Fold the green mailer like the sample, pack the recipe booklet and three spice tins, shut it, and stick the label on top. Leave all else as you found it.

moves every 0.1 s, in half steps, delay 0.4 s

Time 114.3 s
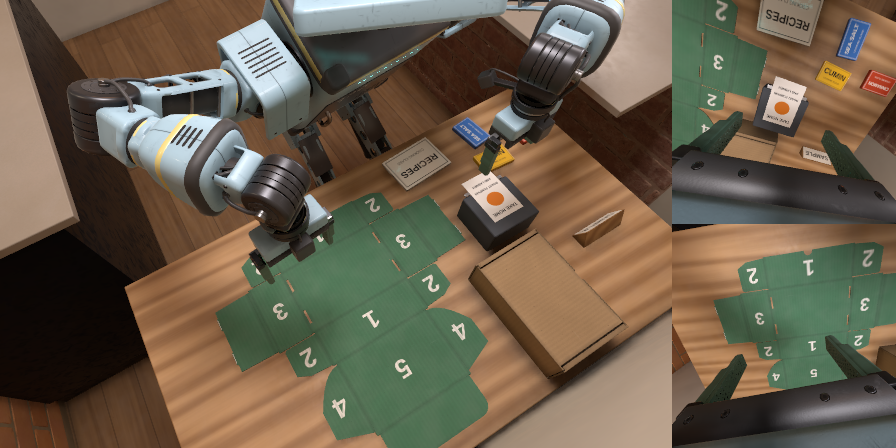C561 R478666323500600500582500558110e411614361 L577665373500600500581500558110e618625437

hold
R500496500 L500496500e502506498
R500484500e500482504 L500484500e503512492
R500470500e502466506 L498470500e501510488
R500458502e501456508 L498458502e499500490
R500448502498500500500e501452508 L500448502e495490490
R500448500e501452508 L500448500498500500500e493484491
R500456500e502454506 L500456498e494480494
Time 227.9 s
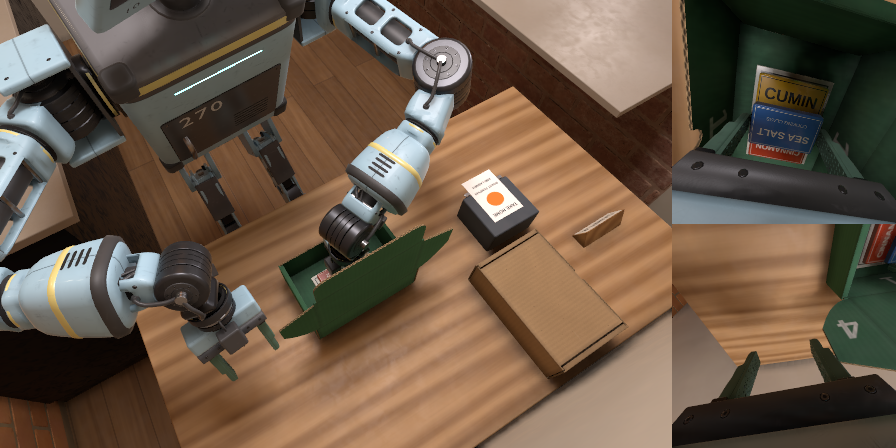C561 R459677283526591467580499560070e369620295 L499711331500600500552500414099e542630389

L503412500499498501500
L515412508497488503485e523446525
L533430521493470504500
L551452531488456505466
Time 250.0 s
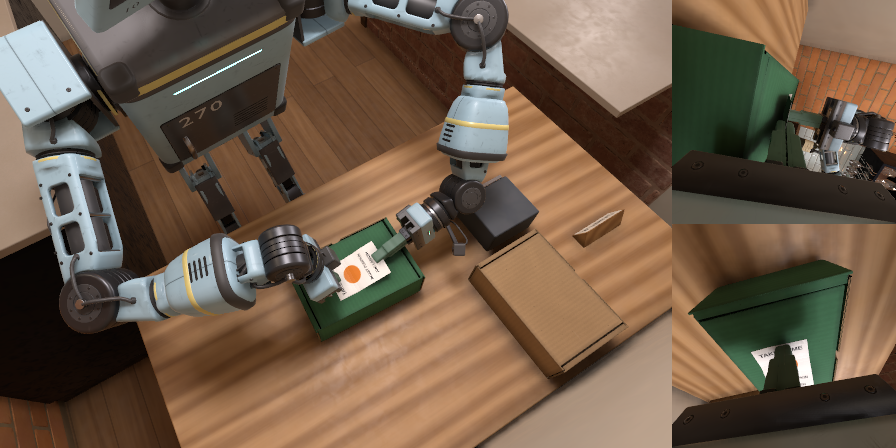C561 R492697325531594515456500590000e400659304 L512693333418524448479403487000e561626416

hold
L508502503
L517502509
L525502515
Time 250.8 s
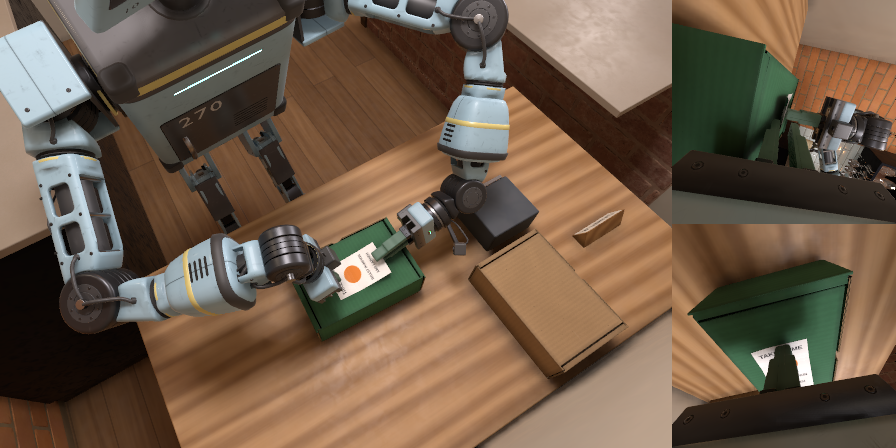C561 R492697325531594515456500590000e400659304 L513693334418524448480403487014e562626417

R501488501 L549470520501472499512
R515482508 L549460517499464499500
R531484515 L550456522500460500509
R538496520 L549460520500462500500
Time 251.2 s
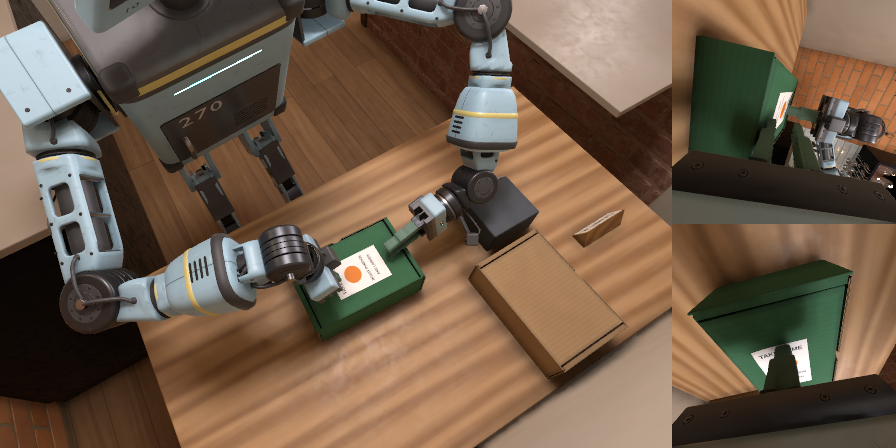C561 R492697325531594515456500590000e400659304 L521691338420524444481403486026e564623425

R538508520 L545466516500468500503
R525516512 L534474512500476500500
R510518505 L522480509500484500500
R503514500 L513492505500492500500
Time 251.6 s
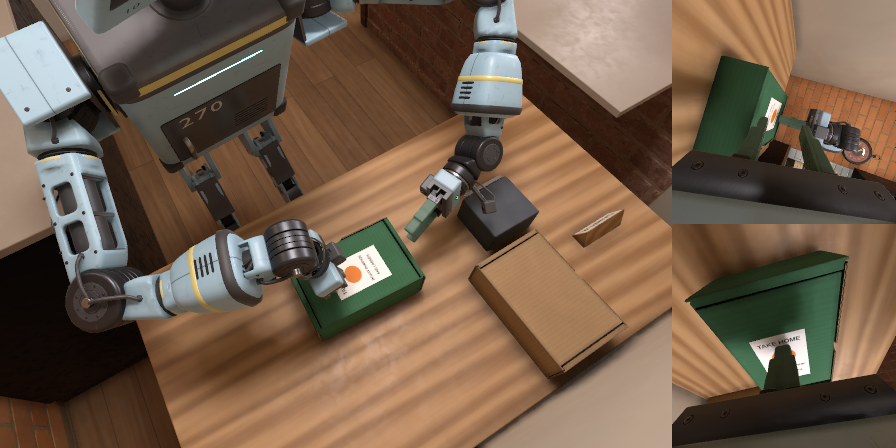C561 R497694327531594515456500590000e406657306 L532682343439524425485403481046e568619444

hold
R500498500
R501488501
R517482509
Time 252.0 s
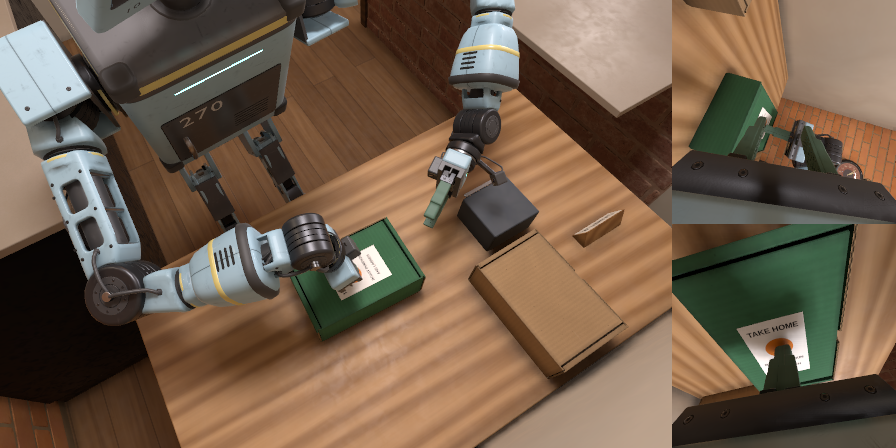C561 R501697329531594515456500590000e409659307 L538677345452524416488403479049e568618453

R532486517
R539498518
R536508518 L500500500
R525514512
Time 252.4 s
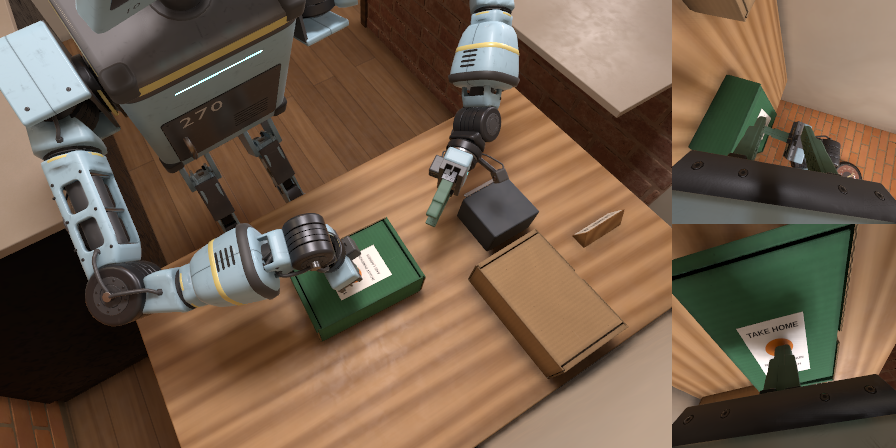C561 R502695330531594515456500590000e411658307 L539677345452524416488403479049e568618453

R511518506500500500500e510500505
R503514500
hold
R497490497
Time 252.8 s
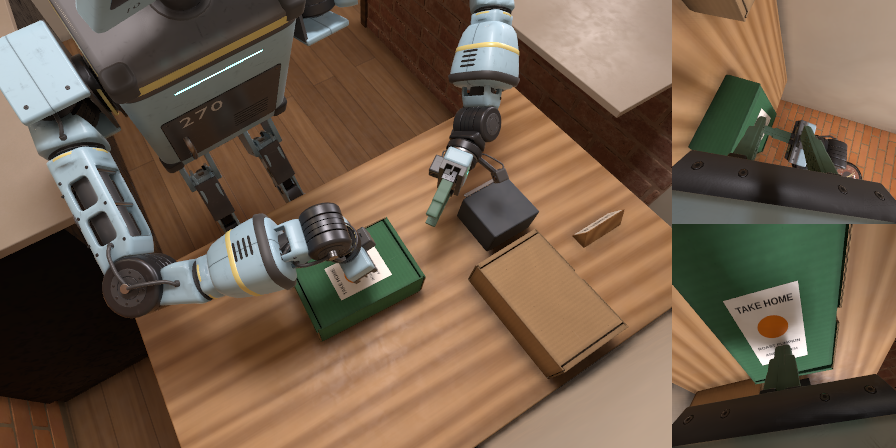C561 R509696334531594515456500590000e418657311 L539677345452524416488403479049e568618453

R493472496500500500510
R475458485
R450458473500500500515
R432462459
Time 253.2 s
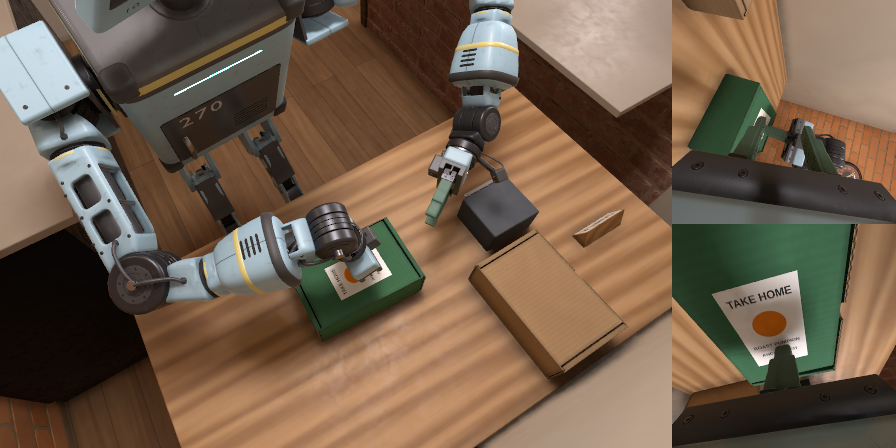C561 R510697334531594515455500590000e418657311 L539677345452524416488403479049e568618453

R422468455500500500513
R419470455
R419472455501500501511
R421472456
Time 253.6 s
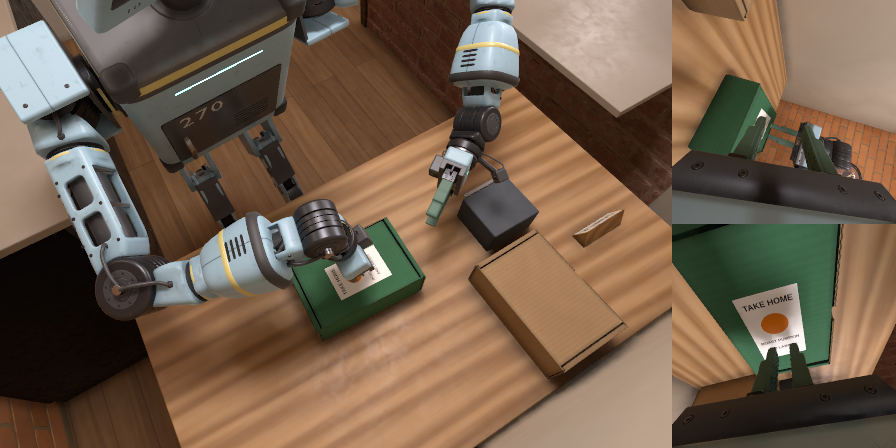C561 R502689330531594515456500590021e410654305 L539677345452524416488403479049e568618453

R425474458500500500505e427480483
R442480467e440480488
R460486477
R481492488
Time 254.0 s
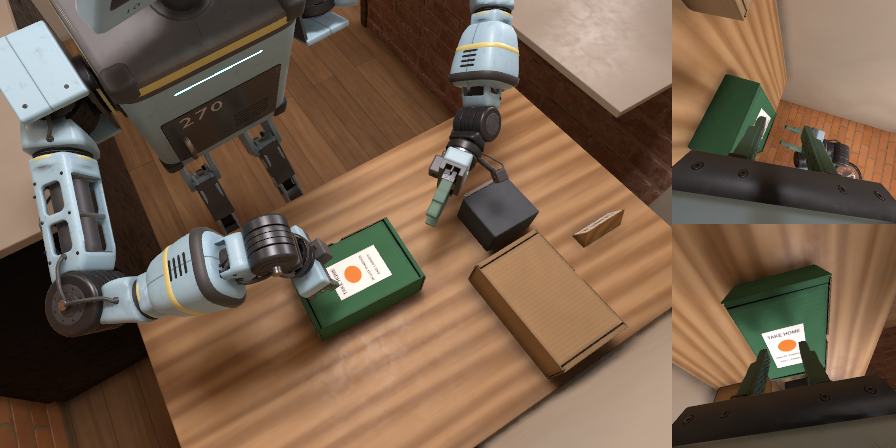C561 R485682320531594515456500590045e393652300 L539677345452524416488403479049e568618453

R493496496
hold
hold
hold
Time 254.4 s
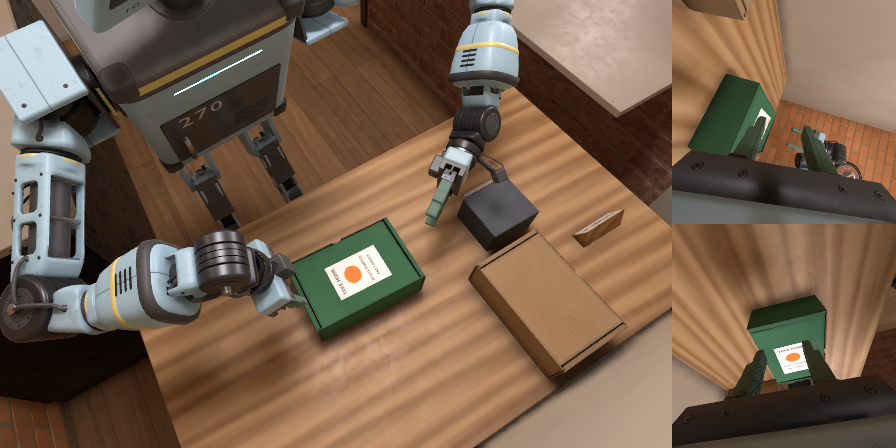C561 R473678313531594515456500590050e383649298 L539677345452524416488403479049e568618453

hold
hold
hold
hold
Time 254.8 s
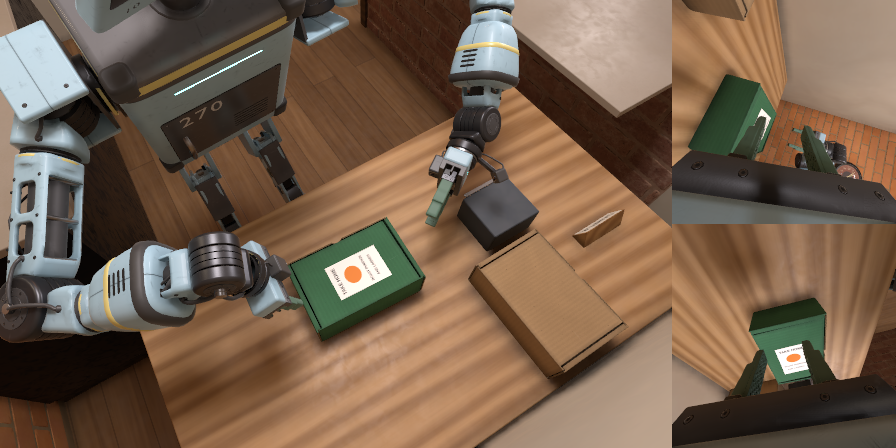C561 R473678313531594515456500590050e383649298 L539677345452524416488403479049e568618453

hold
hold
hold
hold
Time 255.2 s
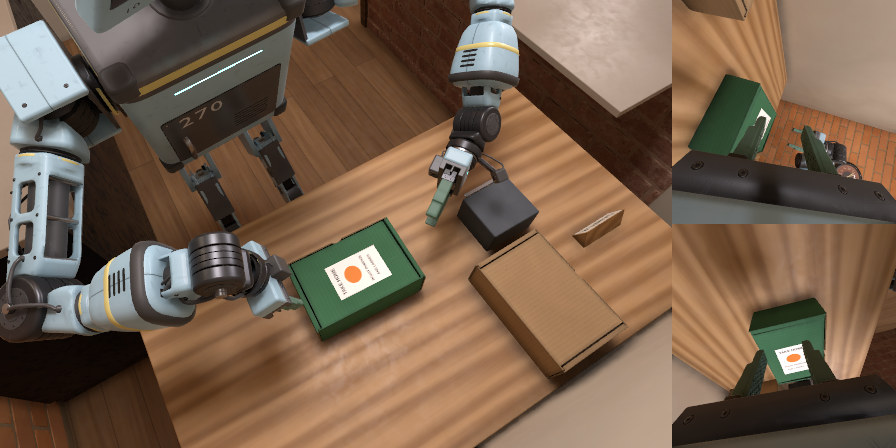C561 R473678313531594515456500590050e383649298 L539677345452524416488403479049e568618453

done
